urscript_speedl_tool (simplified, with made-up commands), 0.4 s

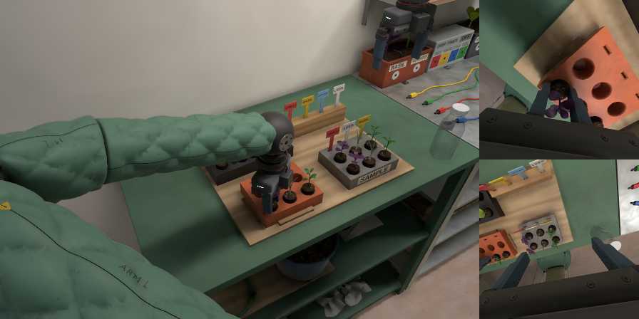R 364 371 771, 0 100 0, 93 0 38, 110. L 39 606 527, 0 100 0, 48 0 88, 32. Camera 670, -4 66 75, 100 6 0

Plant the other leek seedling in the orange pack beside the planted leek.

right: speedl(in_tool([0.000, 0.000, 0.000, 0.00, 0.00, 0.00]), a=5)
right: rq_move(0)
left: speedl(in_tool([0.000, 0.001, -0.019, 0.00, 0.00, 0.00]), a=5)
left: rq_move(158)
